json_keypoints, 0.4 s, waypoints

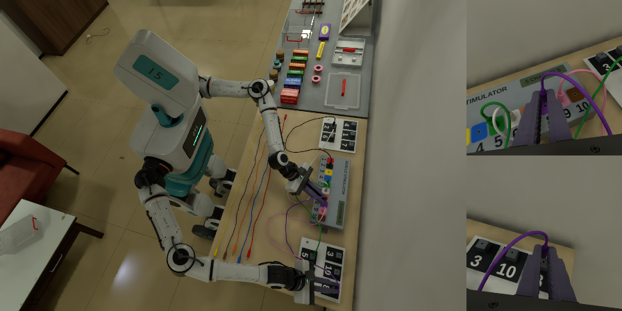R 751 -394 75, 76 12 -64, 15 -99 -1, 11. L 674 -82 96, 73 -22 -64, -28 -96 0, 11. Base. Camera 594 -500 1129, -28 45 -85, 95 28 -17
{"right": {"points": [659.6, -407.6, 151.7, 748.8, -378.4, 75.3, 753.2, -408.6, 75.1]}, "left": {"points": [586.4, -56.6, 173.7, 670.2, -97.1, 96.4, 678.7, -67.8, 96.3]}, "base": [0.0, 0.0, 0.000]}

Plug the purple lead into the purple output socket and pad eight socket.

{"right": {"points": [659.4, -410.6, 139.5, 749.5, -386.4, 63.3, 752.4, -406.2, 63.1]}, "left": {"points": [586.3, -54.0, 159.5, 672.0, -89.8, 83.0, 677.6, -70.6, 82.9]}}
